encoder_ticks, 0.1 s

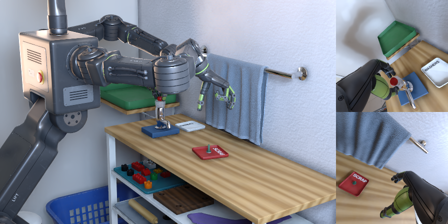R joints 109 82 -103 129 -118 79 -111, 420 -352 222, -1 1 -100, 94 -33 -1, 93, tips 15 -7 124, 24 101 125, 7 101 126, -10 40 66, -22 39 60. L joints 101 4 -111 80 90 -107 156, 489 65 160, 1 1 -100, -9 -100 -1, 32, tips 15 -23 124, 24 -70 125, 6 -71 125, -10 -40 66, -22 -39 60. Torso joints 377. Base. Camera -692 -1605 681, 57 78 -28, 81 -59 0
3289,2981,881,3517,709,2942,784,93,15,-7,124,24,101,125,7,101,126,-10,40,66,-22,39,60,3197,2095,784,2957,3070,834,3827,32,15,-23,124,24,-70,125,6,-71,125,-10,-40,66,-22,-39,60,377,0,0,2048

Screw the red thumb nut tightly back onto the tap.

3289,2981,881,3517,710,2942,784,92,15,-7,124,24,101,125,7,101,126,-10,40,65,-21,39,60,3194,2093,785,2950,3072,832,3828,32,15,-23,124,24,-70,125,6,-71,126,-10,-40,65,-21,-39,60,377,0,0,2048
